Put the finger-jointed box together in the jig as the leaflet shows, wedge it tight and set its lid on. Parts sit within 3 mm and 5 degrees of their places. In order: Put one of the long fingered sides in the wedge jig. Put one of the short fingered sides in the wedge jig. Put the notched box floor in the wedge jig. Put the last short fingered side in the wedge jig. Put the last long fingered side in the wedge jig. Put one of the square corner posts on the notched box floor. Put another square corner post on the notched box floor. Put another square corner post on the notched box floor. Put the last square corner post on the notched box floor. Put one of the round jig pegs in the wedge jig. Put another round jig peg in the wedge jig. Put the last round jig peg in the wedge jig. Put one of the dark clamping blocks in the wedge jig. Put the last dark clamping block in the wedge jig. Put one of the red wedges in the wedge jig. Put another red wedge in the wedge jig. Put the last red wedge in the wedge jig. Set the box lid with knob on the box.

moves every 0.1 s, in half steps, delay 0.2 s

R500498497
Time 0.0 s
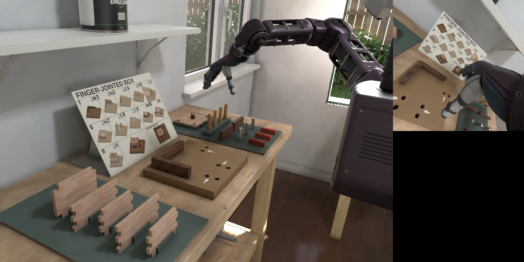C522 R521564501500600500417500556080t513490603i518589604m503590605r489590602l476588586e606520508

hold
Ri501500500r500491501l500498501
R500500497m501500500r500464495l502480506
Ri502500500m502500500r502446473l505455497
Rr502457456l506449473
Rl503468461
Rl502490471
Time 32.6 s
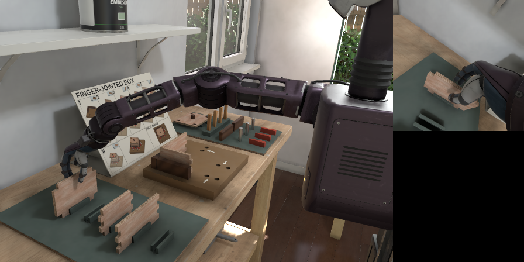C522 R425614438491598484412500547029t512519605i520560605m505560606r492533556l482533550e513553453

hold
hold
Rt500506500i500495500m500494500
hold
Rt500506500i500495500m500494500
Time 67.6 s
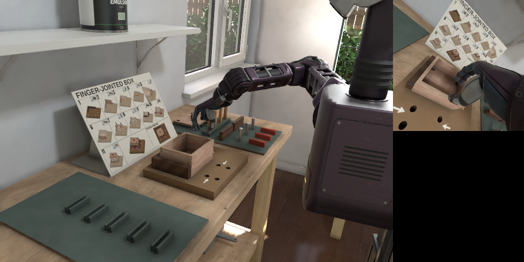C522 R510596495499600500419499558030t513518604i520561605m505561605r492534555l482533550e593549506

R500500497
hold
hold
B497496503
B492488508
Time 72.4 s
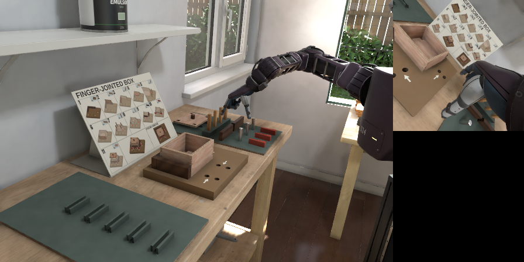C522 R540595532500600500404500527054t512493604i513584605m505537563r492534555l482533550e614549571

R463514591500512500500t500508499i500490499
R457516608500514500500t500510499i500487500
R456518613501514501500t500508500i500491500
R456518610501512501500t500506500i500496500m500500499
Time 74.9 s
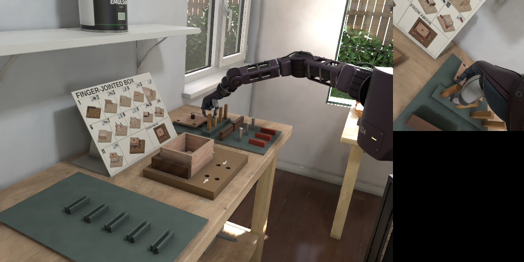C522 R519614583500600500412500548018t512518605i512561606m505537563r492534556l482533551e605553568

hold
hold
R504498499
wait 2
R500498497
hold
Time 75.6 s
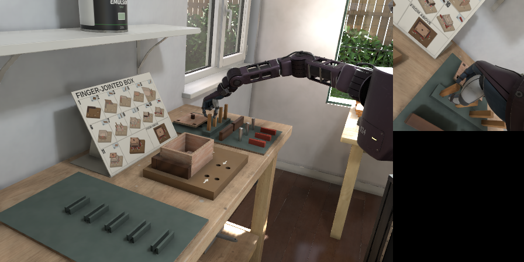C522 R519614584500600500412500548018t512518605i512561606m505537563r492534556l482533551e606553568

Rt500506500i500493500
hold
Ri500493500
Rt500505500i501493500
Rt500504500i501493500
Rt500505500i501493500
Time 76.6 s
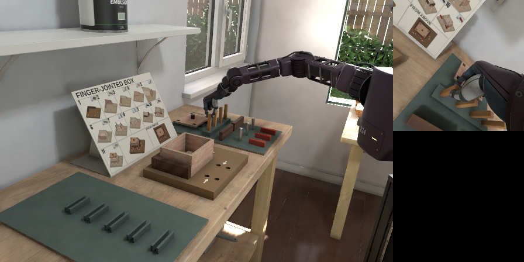C522 R519614584500600500412500548005t512525605i513548606m505537562r492534555l482533550e606553568

R503496497m500500497l501500498
R503480497m500500497r500500498l501500498
R501458499t501515495i501484494r500500498
R500424497m500500497r500500498l500500498
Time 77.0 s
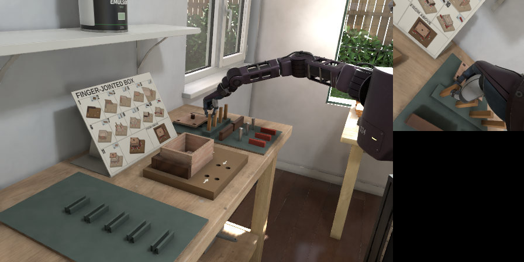C522 R520614584500600500412500548003t513527604i515548606m505537558r492534552l483533548e606553568

R500398494e510472502
R497386486t502515495m500500497r500500498l500500498e504464499
R493390473
R481416443
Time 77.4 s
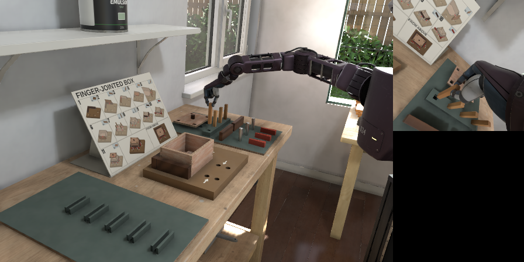C522 R519596583500600500412500548003t512527604i513548606m505537555r492534550l482533546e608548569

R472444416m500501498r500501498l500501498
R462472395
R459488389
R459496386e444474465
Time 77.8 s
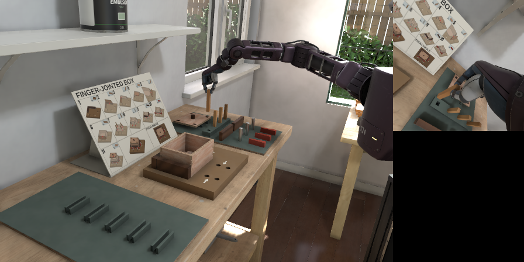C522 R514584569500600500412500548003t512527604i513548606m505538553r492534548l482534544e603543566

R461498385r499501499l500501499
R459496383500498500500
R461498385
R461496385
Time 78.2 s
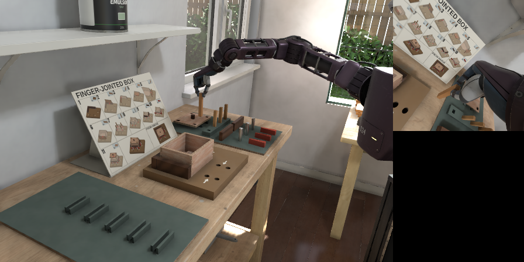C522 R507583550500600500412500548003t512527604i513548606m505538553r492535547l482534543e594539560

R461496385
R461496385e437482430
R461496385
R461496385
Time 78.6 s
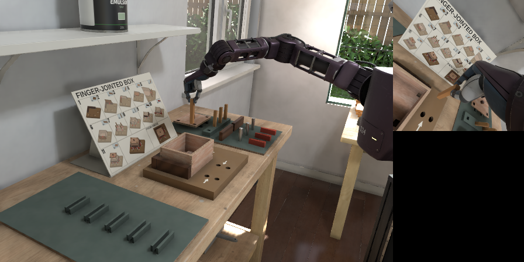C522 R499583528500600500412500547003t512527604i513548606m505538553r491535547l482535543e582537550

R462498386
R463498391
R465506400
R474526427e468514436
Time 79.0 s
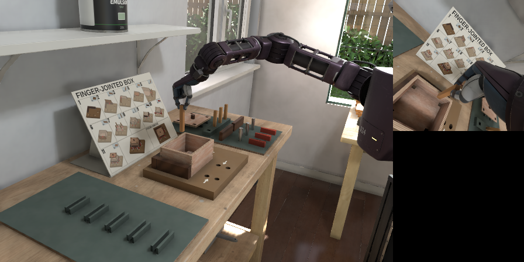C522 R490583504501600500412501547003t512527604i513548606m505538553r491535547l482535543e568535530

R484550457e478524460
R492558483e488524481
R496550493e493526493
R500528497
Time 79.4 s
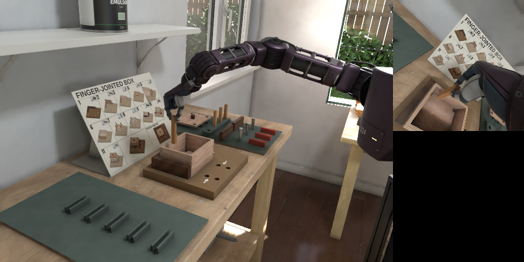C522 R486589494501600500412500547003t512527604i513548606m505538553r491535547l482535543e564537521

R501510496
hold
hold
hold
R501500499
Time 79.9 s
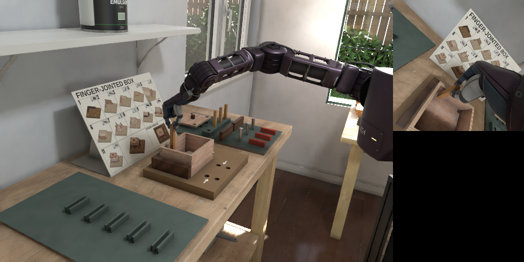C522 R485595493500600500412500547003t512527604i513548606m505538553r491535547l482535543e563541520

R500504497
R500508497500500503500
R497510497
R499510499t503515495i503484493r500501500
R497510497500500503500
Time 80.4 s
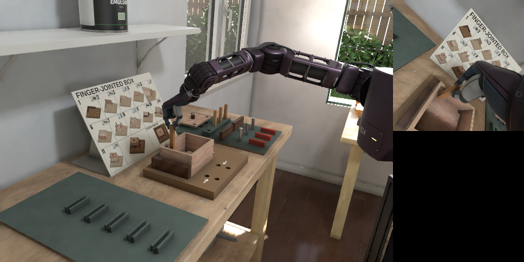C522 R485595493500600500412500547003t512527604i513548606m505538553r491535547l482535543e562542520

R499510496
R499510496500502503500
R497510497
R497510497500500503500
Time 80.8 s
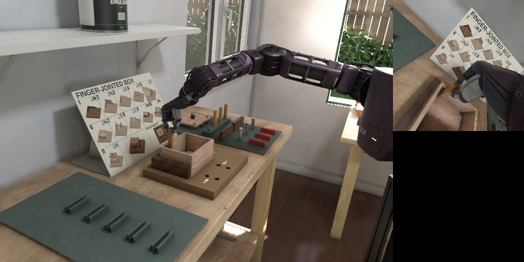C522 R484598493498600500412498547003t513527604i513548606m505538553r491536547l482535542e562543519

R499510499500500503500
R499510499
R499510499
R499508496500500503500
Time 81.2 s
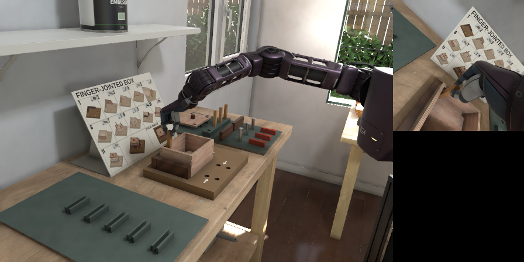C522 R483600493497600500412497548003t513527604i513548606m505538553r491536547l482535542e562544519

R499508496
R497510497500500503500
R497510497500502503500
R497510497
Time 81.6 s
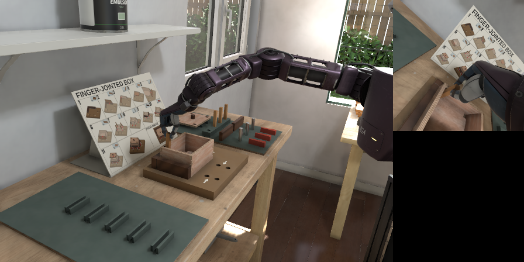C522 R482602493495600499412496548003t513527604i513548606m505538553r491536547l482535542e561546519

R500510497
R501510499
R501510499
R501512499
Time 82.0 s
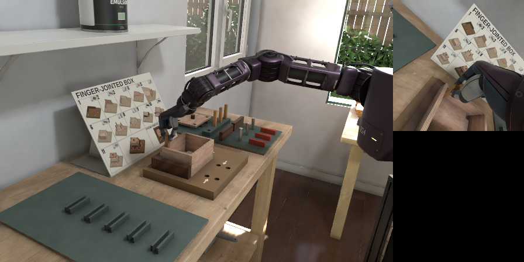C522 R481605493494600499413495549003t513527604i513548606m505538553r491536547l482535542e561548518

R501512496
R501510496
R500508497501500499500
R501506499501500496500
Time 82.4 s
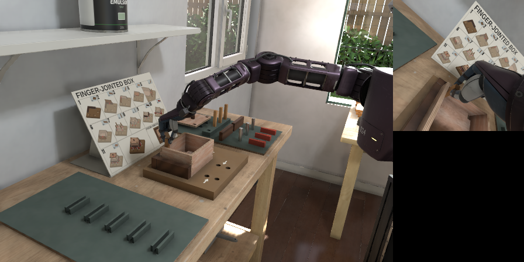C522 R481607493494600499413495548003t513527604i513548606m505538553r491536547l482535542e561549518

R501506499
hold
hold
hold
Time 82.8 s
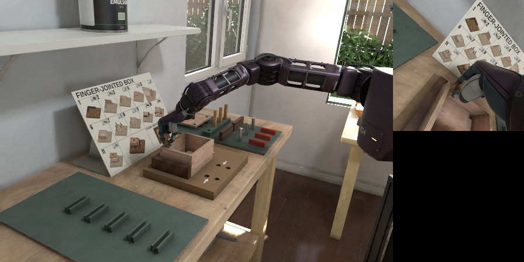C522 R481609493496600500413497548003t513527604i513548606m505538553r491536547l482535542e560550516

hold
hold
R501500499
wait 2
Rt501514496
Rt501507498i501493497
Rt500499500i500501500
Rt500498500i500502500
Rt500496500i500504500
Rt500493500i499509500m500499502r500499502l500500501
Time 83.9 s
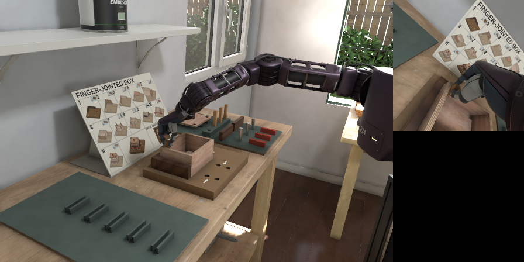C522 R481609493496600500413497548005t513526604i513549606m505538553r491536547l482535542e560550516

Rm500498504r500499503l500499503
Rt500498500m500499506r500497504l500498505
Ri500501500m500501504r500499505l500499503
R503486497m500500503
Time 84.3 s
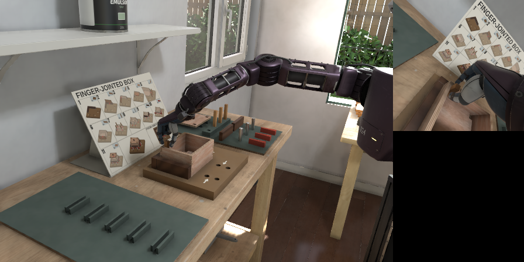C522 R481609493496600500413497548014t513520604i513557606m506537555r492535549l482535544e560550516

R503468497m500500502r500501503l501500501
R506448506r500500502e507464510
R511434517m500500502r500500502l500500501
R523444544l500500501
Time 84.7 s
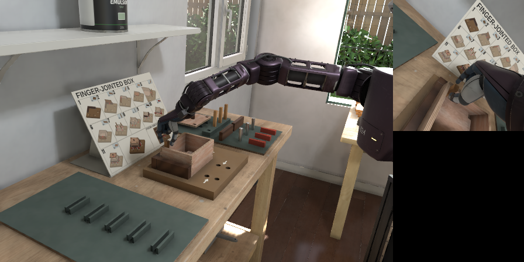C522 R481607493496600500413497549014t513520604i513558606m506536559r492534553l482533547e560549517

R536470574500500497500m500500502l500500501
R545494598l500500501
R549504608l500500501
R551506610e555496591
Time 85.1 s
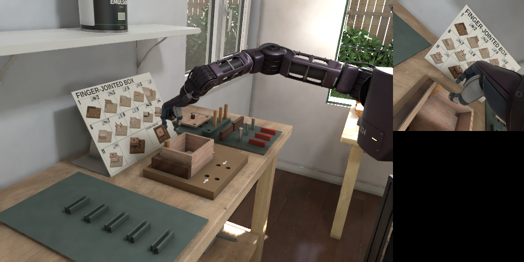C522 R485597501496600500413497548014t513520604i513558606m506536561r492534555l482533548e564542525

R549506608501498499500e560498584
R549506608l501500501e561502577
R549508608
R549508608499500499500
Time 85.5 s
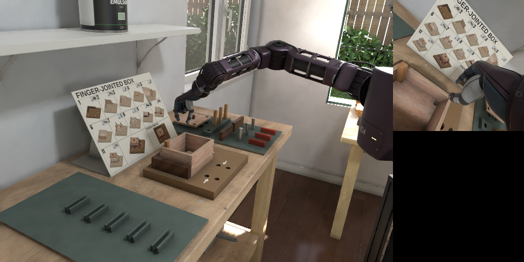C522 R495598525497600500412497548014t513520604i513558606m506536562r492534555l482533549e578542547

R551508610500500497500
R551506610
R551506610
R549506608e564510541
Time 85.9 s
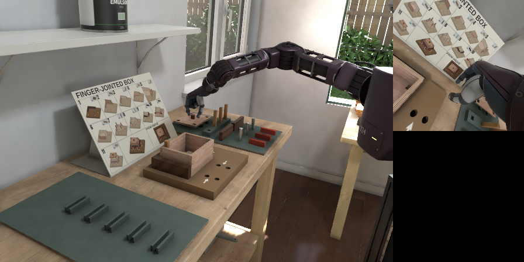C522 R504600546498600500412498547014t513520604i513558606m506536562r492534555l482533550e591545559

R549506608
R549506608501500499500
R549508608500500497500
R551508610
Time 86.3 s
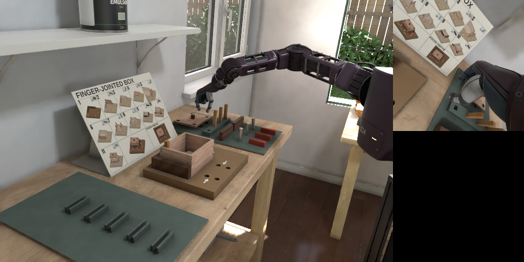C522 R513602565498600500412499547014t513520604i513558606m506536562r492534555l482533550e600547565

R549506608
R543504593
R532504567
R518502538501498499500
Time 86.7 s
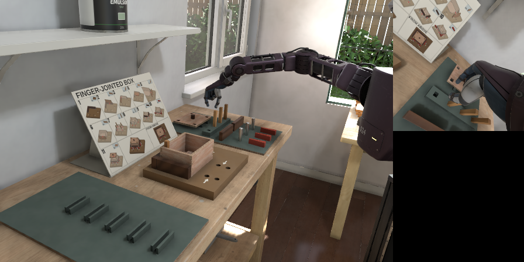C522 R522603587500600500412500547014t513520604i513558606m506536562r492534555l482533550e610550570

hold
hold
hold
hold
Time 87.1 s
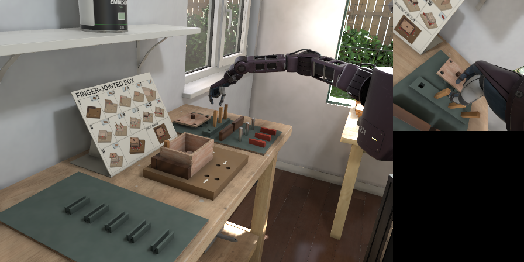C522 R527604597500600500411500547014t513520604i513558606m506536562r492534555l482533550e612552570

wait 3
R501498496
hold
hold
R500500497t500499500i500501499
R500508497t500498500i500502499
R500520497500502500500
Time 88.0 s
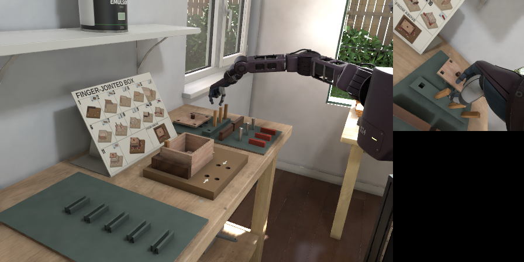C522 R527604597500600500412500547014t513520604i513558606m506536562r492534555l482533550e612552570

R501536499i500502500
R501544499
R501542499
R500530497
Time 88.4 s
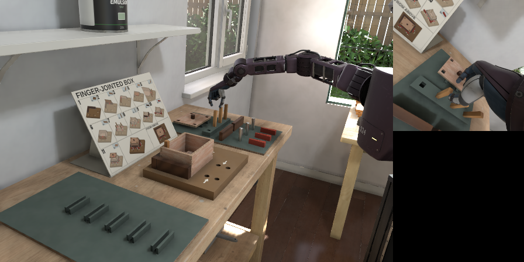C522 R526608597500600500412500547017t513518604i513560605m506536562r492534555l482533550e612553570

R501516496
hold
R503500497
hold
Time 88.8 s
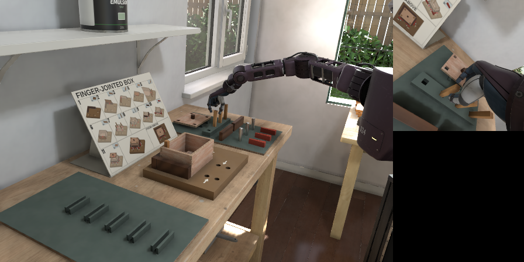C522 R526614597500600500412500547017t513518604i513560605m506536562r492534555l482533550e610554570

hold
Rt500505500i500496500
hold
hold
Rt500504500i500497500
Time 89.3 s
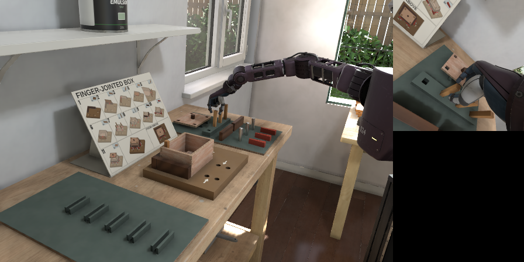C522 R527615597500600500412500547014t513521604i513559605m506536562r492534555l482533550e611554570

Ri500497500
Rt500503500i500497500
Rt500504500i500497500
Ri500496500
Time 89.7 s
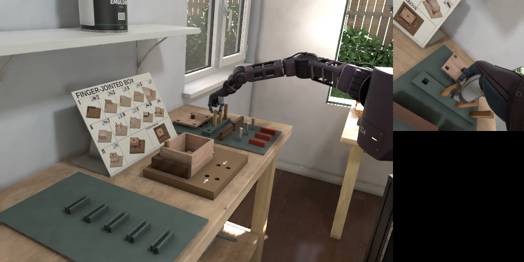C522 R527615597500600500412500547008t513525604i513555605m506536562r492534555l482533550e611554570

Rt499504500
Rt499504500i500496500
Rt500504499i500496499
Rt502509497i502491497m500500498r500500498l500500498
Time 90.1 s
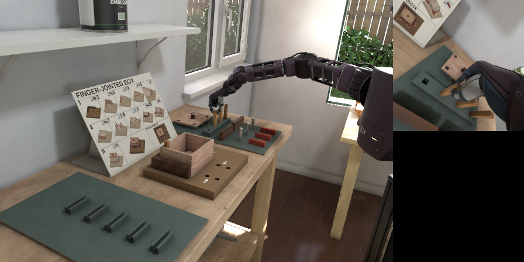C522 R527615597500600500412500547004t513528605i513552605m506536562r492534555l482533550e611554570

Rt502514494i502486494m500500497
Ri502487495r500500497
R500488497t501515495i502486495m500500497l500500498
R500468497r500500498e503488500
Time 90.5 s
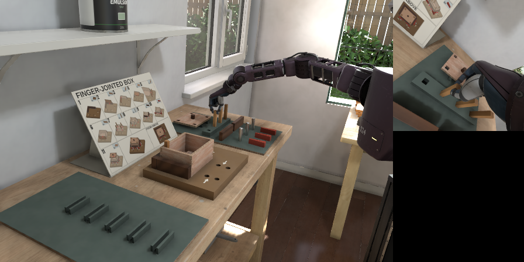C522 R527615597500600500412500547002t513529604i513551605m506536560r492534554l482533549e611554570

R500438497m500500497r500500498l501500498e508480500
R503406497
R502388490m500500497r500500498l500501498
R497382477
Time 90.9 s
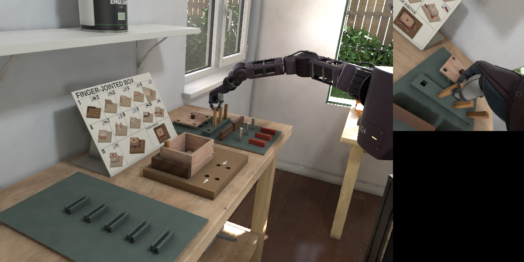C522 R526607597500600500412500547001t513530604i513551605m506537557r492534551l482533546e612551570

R489404452t502514495m500500498r500500498l500500498
R480432419
R475464394m500501498r500501498l500501499
R472484379e476482490
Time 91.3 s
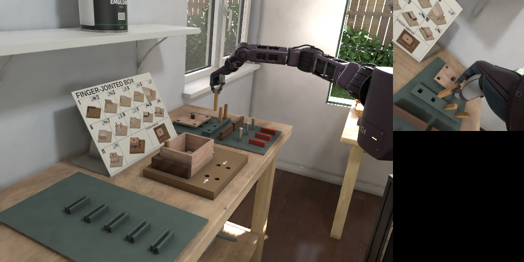C522 R525587591500600500412500547001t513530604i513551605m506537554r492534549l482534544e612547570

R471494375e469478485
R471498375e459478481
R471498378e455478477
R471498378r500501499l500500499e447478471
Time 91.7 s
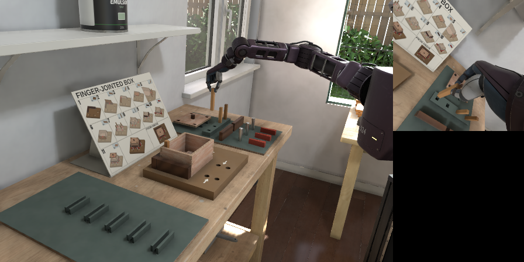C522 R520584568500600501412500547002t513530604i513551605m506538553r492535548l482535543e606543567

R472498377e444474465
R472498377e443476461
R472496377e437476452
R472498377e436474445
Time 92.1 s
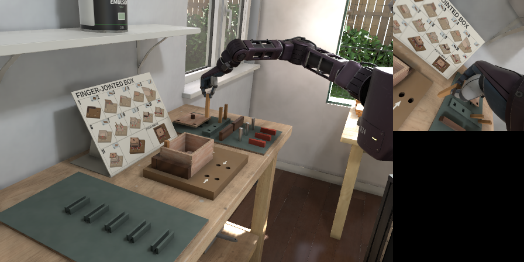C522 R514583545500600500412500548002t513530604i513551605m506538552r492536547l482535543e595538561

R471498378e437464435
R471496378e437462427
R472496377e439466420
R473496378e443468413
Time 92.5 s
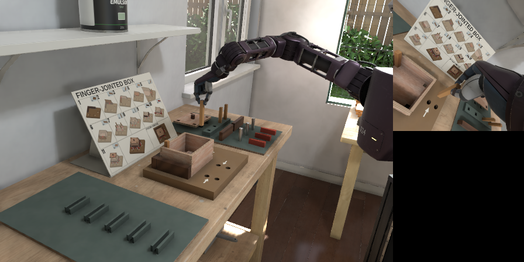C522 R508583522500600500412500548002t513530604i513551605m506538552r492536547l482535542e582532548

R473498381e448476412
R473498384499498501500e452484410
R480514402e463488419
R488538431e471502439
